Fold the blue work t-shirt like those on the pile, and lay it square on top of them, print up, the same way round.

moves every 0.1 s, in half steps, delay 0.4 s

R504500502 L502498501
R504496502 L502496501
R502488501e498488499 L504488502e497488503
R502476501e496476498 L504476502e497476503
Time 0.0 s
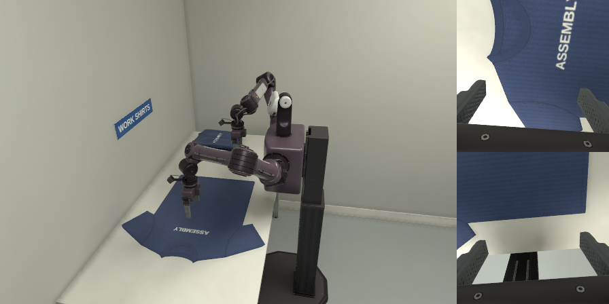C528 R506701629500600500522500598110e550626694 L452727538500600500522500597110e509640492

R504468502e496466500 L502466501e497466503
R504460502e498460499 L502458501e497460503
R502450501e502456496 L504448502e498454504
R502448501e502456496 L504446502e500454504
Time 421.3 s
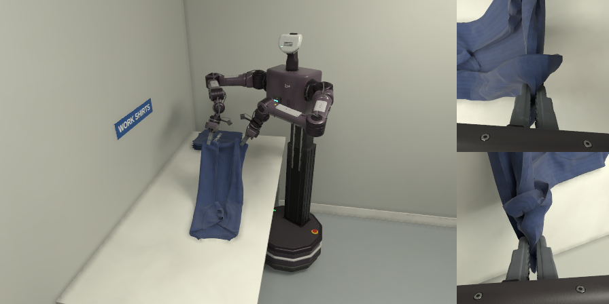C528 R464705660470588464487459410008e471639757 L511706656447584508514500599005e599654599

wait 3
R504498502499500502500
hold
B504503500
R503498499 B511508500
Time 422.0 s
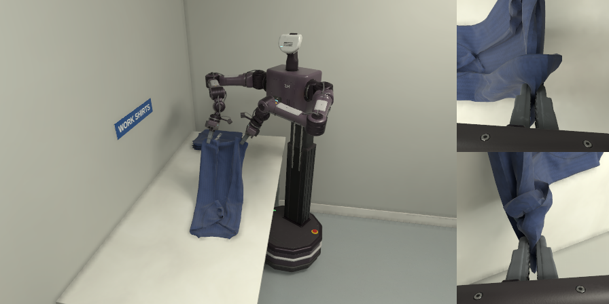C528 R464704660469588464487458410008e471639757 L511704656446584508514500599005e600653598

B520514500
B528520500
B535525499
B540528499
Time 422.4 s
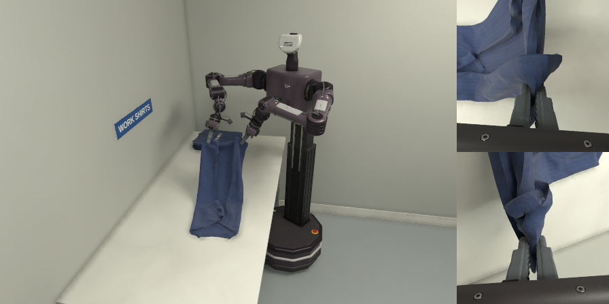C528 R464704659468587463487458410008e471639756 L511704656446584508515500599005e600653598

B543530500
B544531500
B543530499
B539528499
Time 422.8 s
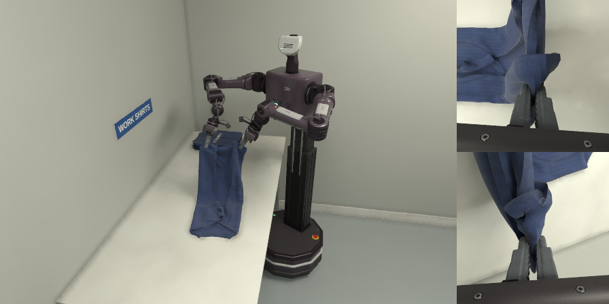C528 R461704642468588464487458410008e468639742 L508704639446584508515500599005e598653584

B534525500
B528520500
B520514500
B511508500
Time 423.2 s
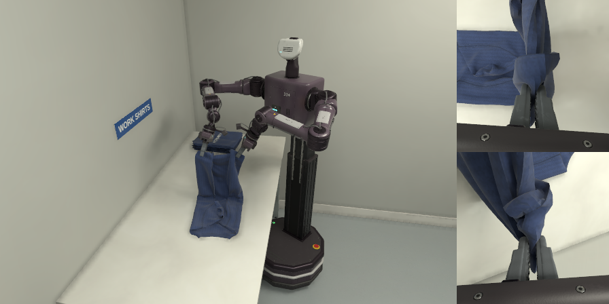C528 R457704620468588464487458410008e465639720 L504704616446584508515500599005e593653561

hold
hold
hold
hold
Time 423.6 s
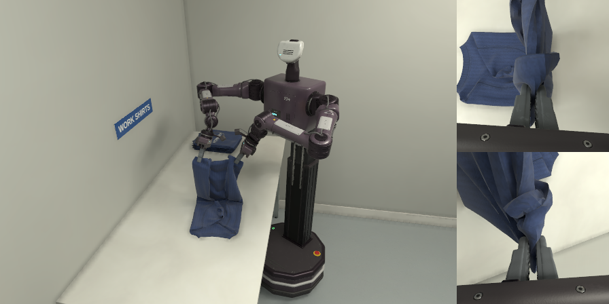C528 R455704605468588464487458410008e462639705 L502704602446584509515499599005e590652545

hold
hold
hold
hold
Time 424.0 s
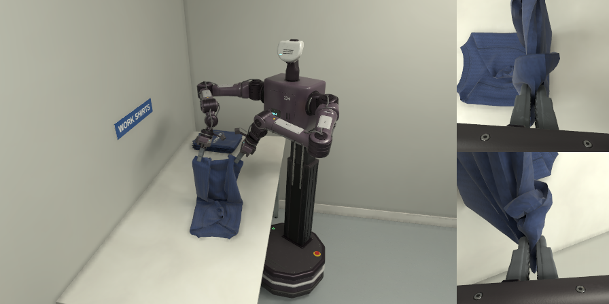C528 R455704607468587463487458410008e462639704 L502704604446584508515500599005e590652544

hold
hold
hold
hold
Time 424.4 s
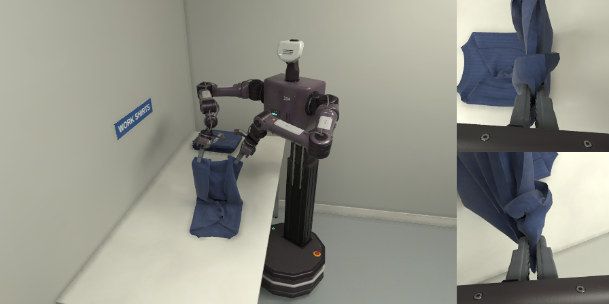C528 R455704606468588464487458410008e462639703 L502704602446584508515500599005e590653544

hold
hold
hold
R503512499 L503512497501500498500
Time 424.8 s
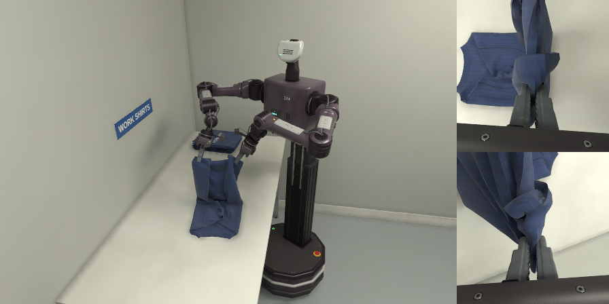C528 R455704606468588464487458410008e462639703 L502704603446584508515500599005e590653544

R502526495 L503526493499500497500
R502534490498498499500 L501536487500500496500
R501538487 L500540485500498496500
R499544487498498499500 L501546483498498495500
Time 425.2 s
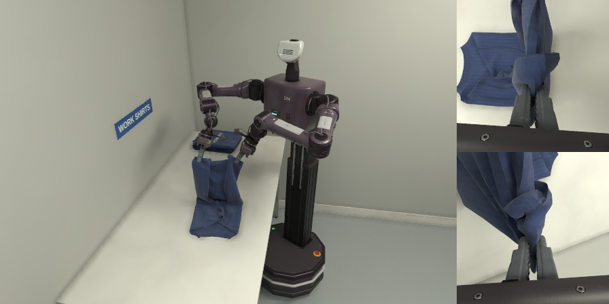C528 R455704606468588464487458410008e462639703 L502704603446584508515500599005e590653544

R501548483498498499500 L503548479499498493500
R500550480497498497500 L500550476499500493500
R498550475 L500554471499500493500
R498552471498498499500 L498554464499498493500
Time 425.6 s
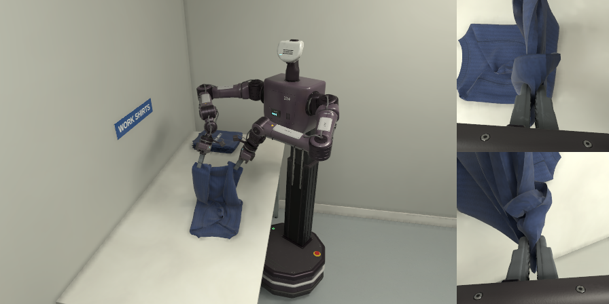C528 R454713604469588463487458410008e462642702 L502713600450586508514499599005e591656545

R498554464496496498500 L498554460500498491500e498508504
R496554459 L498554455498500490500e497504503
R496556459496498498500 L497554453497500492500e496508505
R497556457497498497500 L499556449500498491500
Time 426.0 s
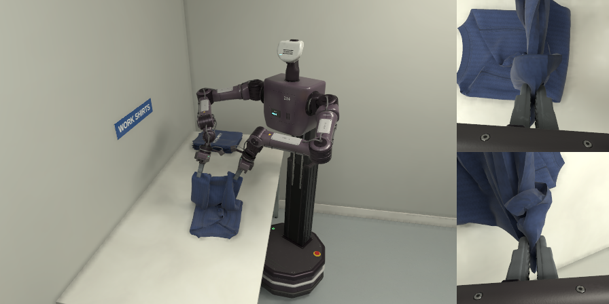C528 R453724599472588462487457411008e462647699 L501725594455589507514500599005e592660546

R496554455 L499554449500498491500
R494554454498496499500e512522444 L498554451497498492500
R495554456496496498500 L497554453497498492500
R495552458496498498500 L497552453499500493500
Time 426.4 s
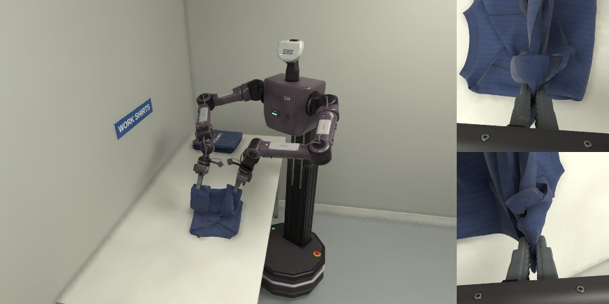C528 R452738590474588460488456411008e463652691 L500738584462592505513500599005e592662546

R497552462496498498500 L498552455499500493500
R497548462 L497550457499498493500
R497546463498498499500 L496546459499498493500
R498544466499498497500 L497542462499498493500
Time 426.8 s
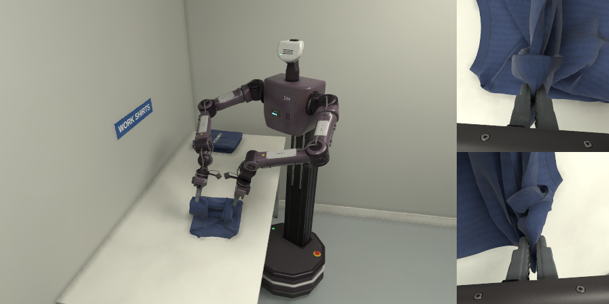C528 R451750579477588458489455411007e465658680 L498750572468595504512500599005e590664548

R497540468498498499500 L498540464499498493500
R497534472498498499500 L499536467498500495500
R498530475 L500530471498500495500
R500526480498498499500 L500526476498498495500
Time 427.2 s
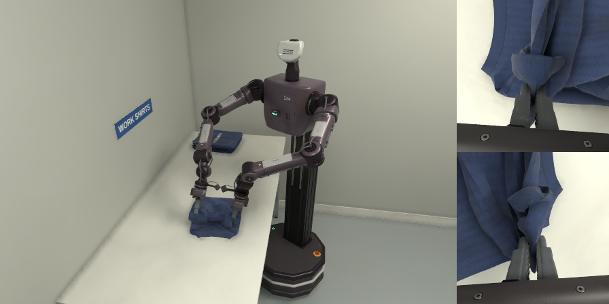C528 R449762571479588457490454412007e470664670 L497762563473596503511499599005e586667551

R500520485 L500520480
R499510493 L502510490498500499500
hold
L504498502
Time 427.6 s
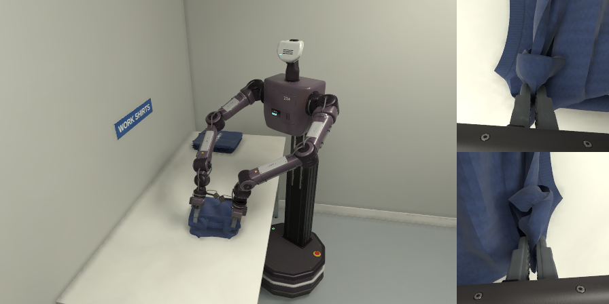C528 R449770564481588456491454412007e477669660 L496770556478597503511500599005e580669556

hold
hold
hold
hold
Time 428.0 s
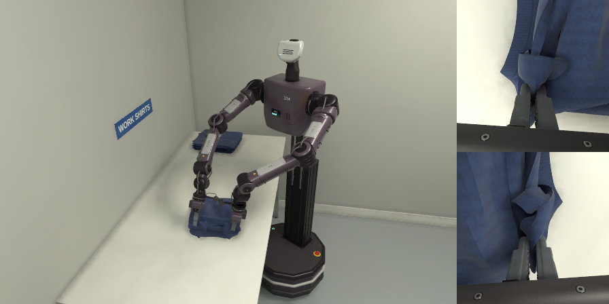C528 R448772562481588455491453412008e481671655 L496772554479598502510500599005e578670558

R501498503
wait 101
R501484512 L505486509503500499500
R502470521500500500500 L505472518
R501462527503500499500 L505462524504500500500e503482488
R502456529 L508458532506500501500
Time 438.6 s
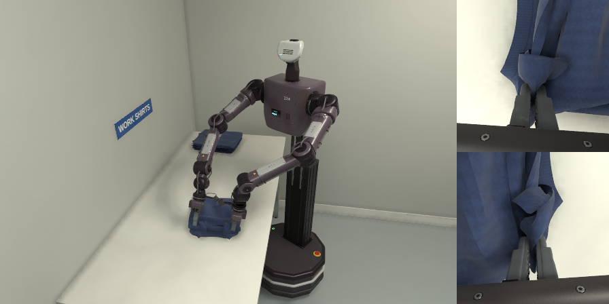C528 R448772562481588455491453412008e481671655 L496772554479598502510500599005e578670558

R501450533503500499500 L508452536506500501500
R500448539505500498500 L507448538506500501500
R501444542505498498500e473464532 L507446543508500501500
R503444547505498498500 L509446548509500500500
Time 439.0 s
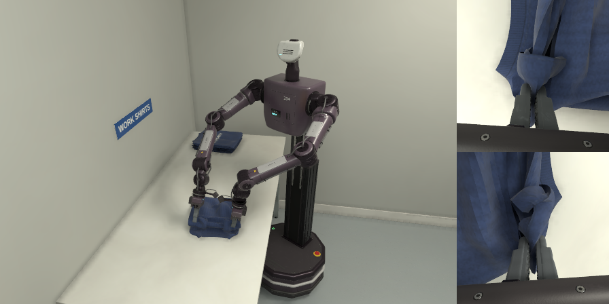C528 R448767566482588456491454412007e476668661 L496767557479598504510498599005e579668555

R503442552505500498500 L510442551509500500500
R503440556506500496500 L511440555509500500500
R504438559508500497500 L509440559511500500500
R505438562508500497500 L510440561513500501500
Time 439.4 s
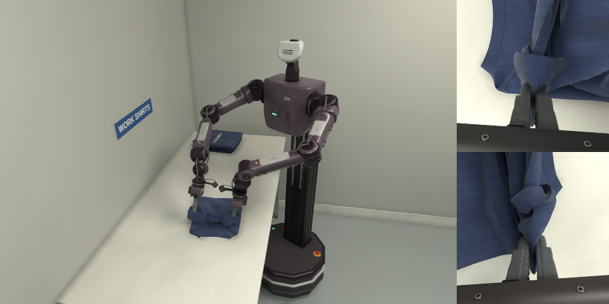C528 R448756573483590459491457410007e469662671 L497756565478597509510493599005e583665552

R506440564508498497500 L511440564513500501500e497486497
R507440567508498497500 L512442567511500500500
R509444568508500497500 L511444568511500500500
R510450570508500497500 L510450570513500501500
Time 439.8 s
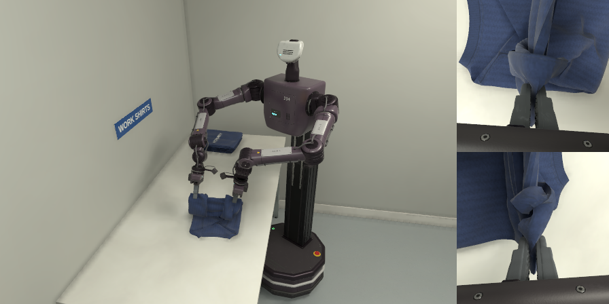C528 R449743585485592463490461408007e464654682 L499743577477596515510487599005e586663549

R509456572508500497500 L508456569513500501500e485492504
R508462569507500499500 L510462570511500500500e482478501
R509466568507498499500 L511466568509500500500e481482503
R508470569506500496500 L511470568509500500500e483498508
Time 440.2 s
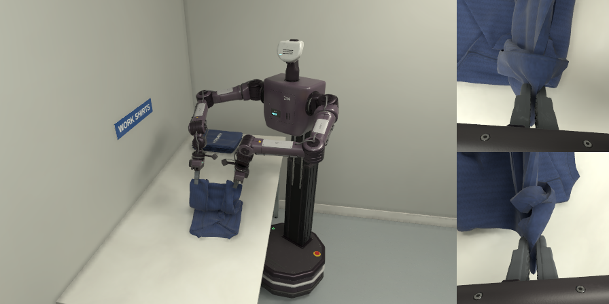C528 R450731600488594468490466406007e462648695 L500731591476594523510479597005e586661549

R508474565506500496500 L511476564510500502500e484504511
R508478561505500498500 L510478561508500501500e484506511
R509482559505500498500 L511482555508500501500
R507484553505500498500 L509486552506500501500
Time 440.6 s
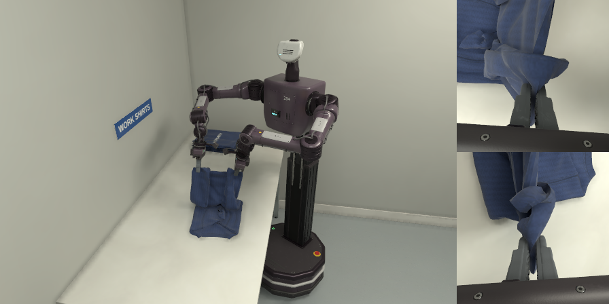C528 R452722615489595472490471405007e463643707 L502722607475592530510471595005e583658549

R506488544504500500500 L508488545506500501500
R506492536504498500500 L506490536
R504494521 L504494519
L505498504503500499500
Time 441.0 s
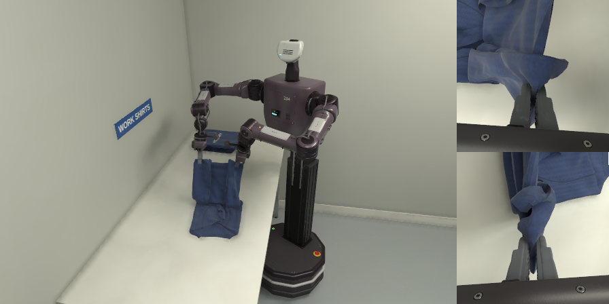C528 R453718629492597475490475404007e466641718 L503718620475590535510466593005e580659551

R503498499
hold
hold
hold
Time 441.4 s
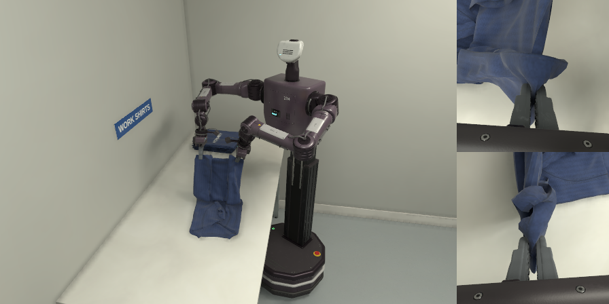C528 R454716636492597478490477403007e468640724 L504716628474589538510464593005e577660553

hold
hold
hold
hold
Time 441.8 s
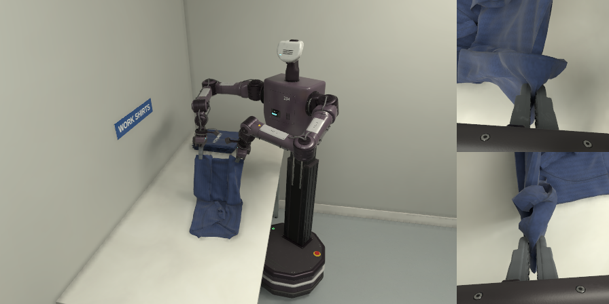C528 R454716636493597478490477403007e468640724 L504716628475589539510463592005e577660553

hold
hold
hold
hold
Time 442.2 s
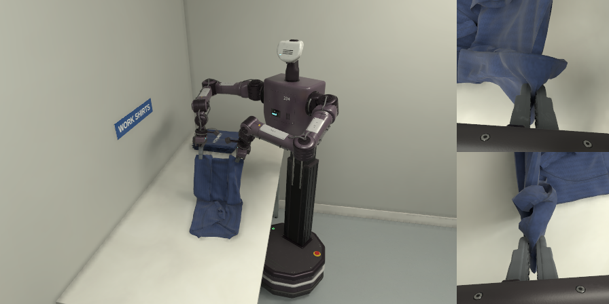C528 R454716636493597478490477403007e468640724 L504716628475589539510463592005e577660553

hold
R503490512498500499500 L506490511502500501500
R505480524 L506480525504498502500
R507472534496500498500 L509474535508498501500
R508472541495498496500 L508472541510500502500
R507478547495498496500 L508478545511500500500
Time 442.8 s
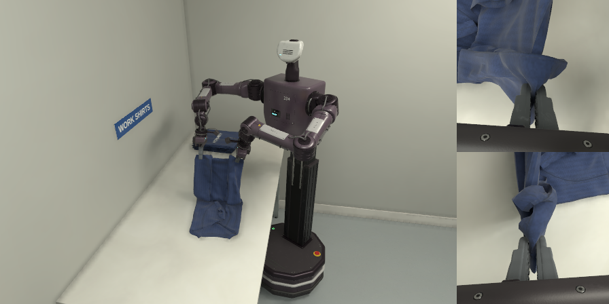C528 R454716636493597478490477403007e468640724 L504716628475589539510463592005e577660553

R508486550497498497500 L508486550511498500500
R509494554497498497500 L509492554510498502500
R510498557495500496500 L510498557508500501500
R510502557495500496500 L512502558508500501500
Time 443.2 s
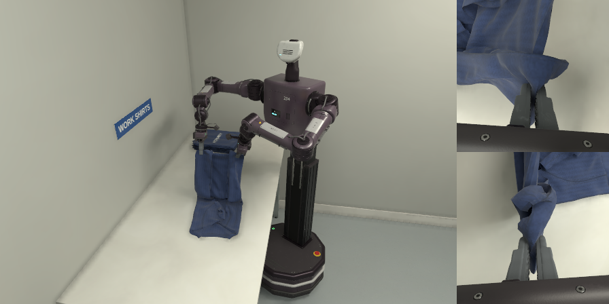C528 R455711643495597475490475404007e472639732 L505711635473586543509458590005e576661555

R510506557497498497500 L511506555508498501500
R508510552497498497500 L510510551508500501500
R507512547 L508514545508500501500
R506514540498500499500 L507514538506500501500e493514516
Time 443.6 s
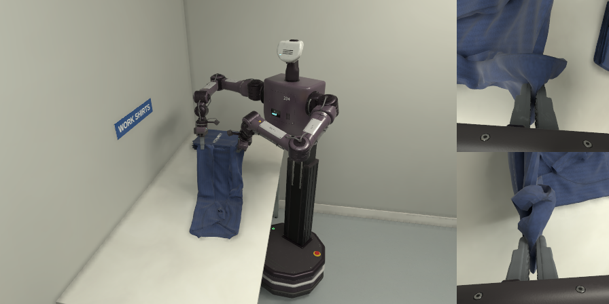C528 R456710655498596472490472405007e481637744 L506710647472583548509452587005e572664558

R506512531498500499500e523504517 L507514529504500500500e492508512
R505506518 L505508518
hold
hold
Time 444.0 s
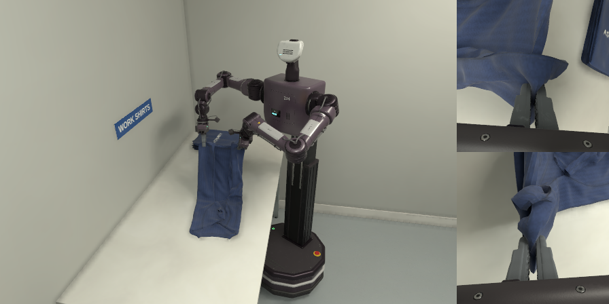C528 R457712666501595469490470405007e491636752 L507712658471580553509447585005e570669563

R503498499500500500500
hold
hold
hold
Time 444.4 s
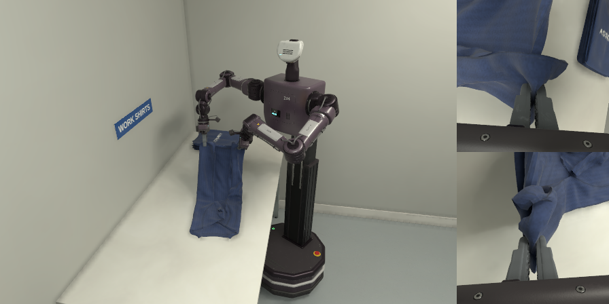C528 R458714671501595468490469406007e494636755 L507714663471579554509446584005e569670565

hold
hold
hold
hold
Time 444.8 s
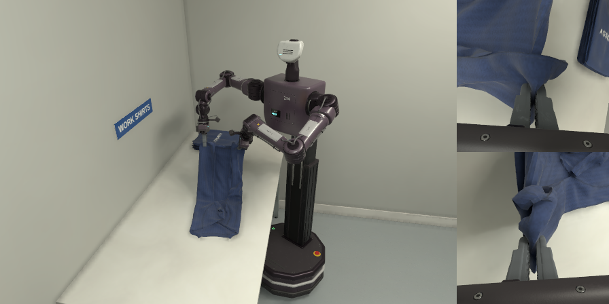C528 R458714671502595468490469406007e494636755 L508714662471579554509446584005e569670565

R499498488 L501498487
R495498476501498503500 L498498475497498501500
R496498465503498503500 L496498465496498500500
R495498463 L496498461494500499500
R493498457503500503500 L495498458494500499500
R492498455 L494498456494500499500
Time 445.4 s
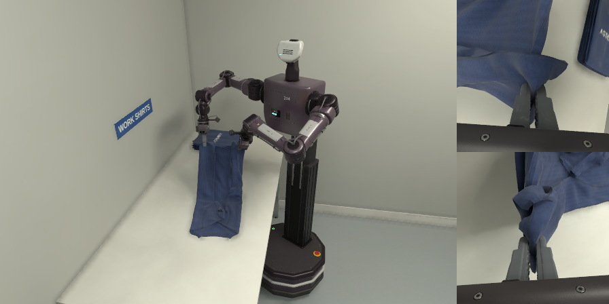C528 R457714670502595468490469406007e493636754 L507714661471579554509446584005e570670564

R493496451503500503500 L495498452494500499500
R492496448504500506500 L495498447494500499500
R494498445 L495498443492500499500
R494498440503502503500 L497498437488500497500
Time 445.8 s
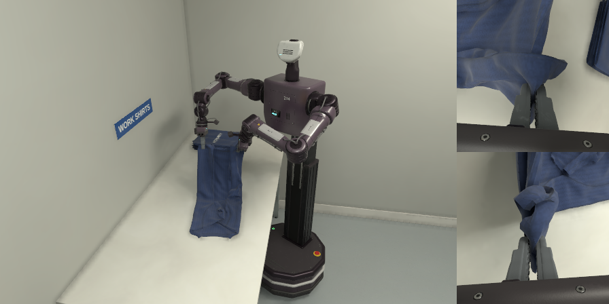C528 R455714661500595470491470405007e486637748 L505714653471581550508450586005e571668561

R495498437502502505500 L498498436488500497500
R497498433502500505500 L499500434488502497500
R498498431502500505500e463500431 L500500432486502498500e509462480
R497496429500502504500 L499502428486502498500e508446477
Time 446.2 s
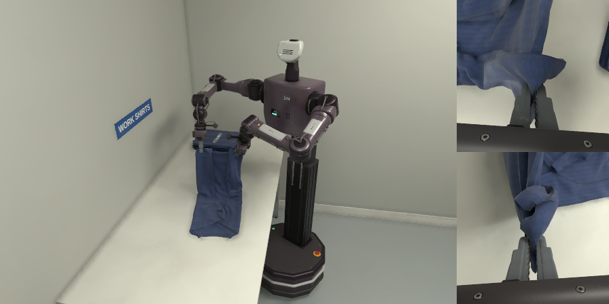C528 R453714650498596472492472404007e477638739 L503714641472584546508454589005e574664557

R498500427498502505500 L499504428486502496500e505454483
R498506427 L498508425486502496500e505470489
R496510426498500505500 L498512427486500496500
R496512426498500505500 L498514427486500496500e503472493
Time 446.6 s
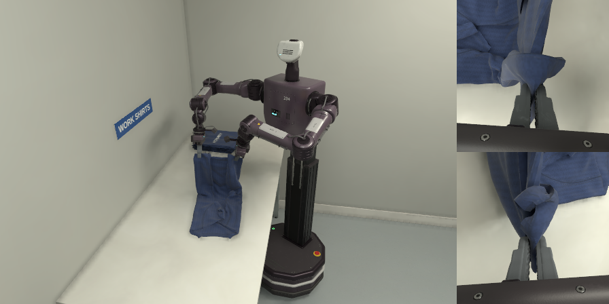C528 R452714635495596474492474404007e469639725 L502714627474589538508463593005e576658553

R496518426496502505500 L498520427486502496500e503468493
R497522429494502504500 L499524429487502499500e505478494
R496530430494500504500 L500534432487500499500
R495536432495500506500 L499540434490500498500
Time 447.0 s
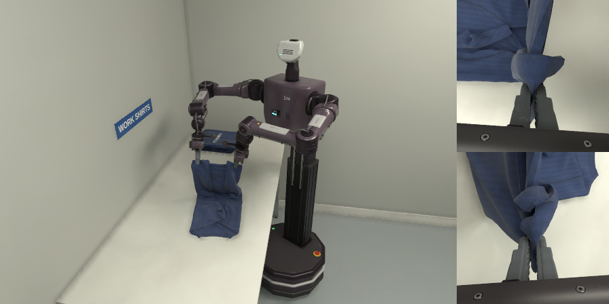C528 R451716618492596472492472404007e463640710 L501716610477593529508472596005e579651550

R496542435495502506500 L498544436490500498500
R497546437494502504500 L499548438489500500500
R497548444494500504500 L500550445489500500500
R499550449494500504500 L501552452491500500500
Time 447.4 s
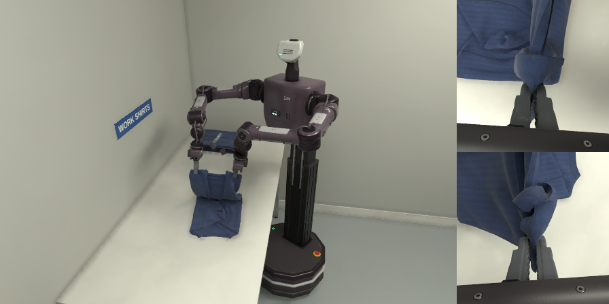C528 R449721602490595469492468405007e461643696 L500722594479596520508481598005e580647548

R499552453494500504500 L502554457491500500500
R499554458492502503500 L501556459491500500500
R497554462492502503500 L501556463493500501500
R498556466494500504500 L499556467493500501500
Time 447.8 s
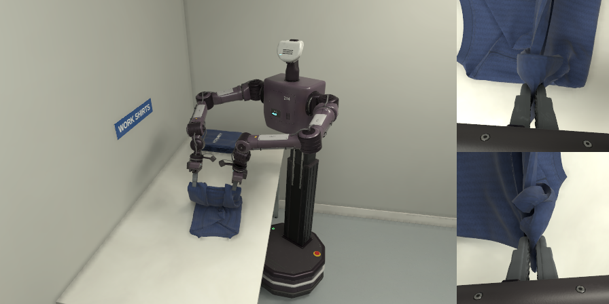C528 R448732588487593466492465407007e463649684 L499733581480597514509488599005e581649548

R499554469494500504500 L500554470494500499500
R498552471494500504500 L501552472494498499500
R499548473 L502550475
R500546476495502502500 L502548477496500500500
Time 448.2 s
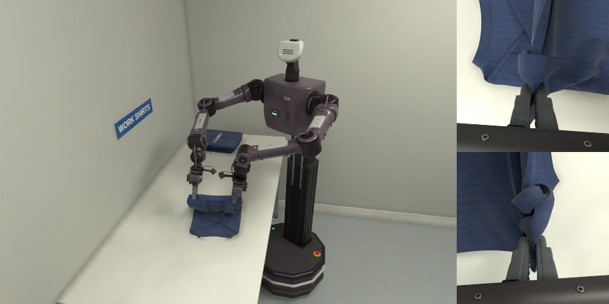C528 R448744578486591462492460409007e466656675 L498745571479598508509493599005e581653549

R499542478494502504500 L503544479
R499542482 L501542483497500501500
R501536483497500503500 L502538486497500501500
R502534486497500503500 L503534488497500501500
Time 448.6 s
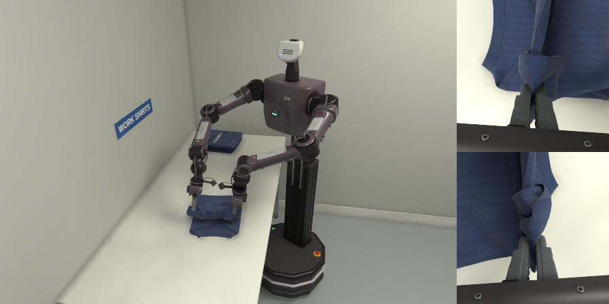C528 R447757571485590459492457410007e470662667 L497757565480598505508497600005e579658551

R500530489497500503500 L504532491497500501500
R500524491 L502526495
R500512496 L503514497
R502502501497500501500 L504504502
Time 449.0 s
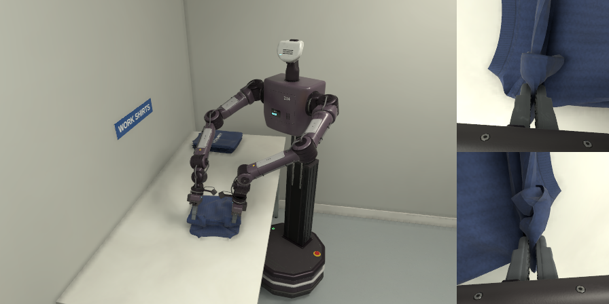C528 R447766566483588456492455411007e476668661 L497766560479598503508499600005e578663554

hold
hold
hold
hold
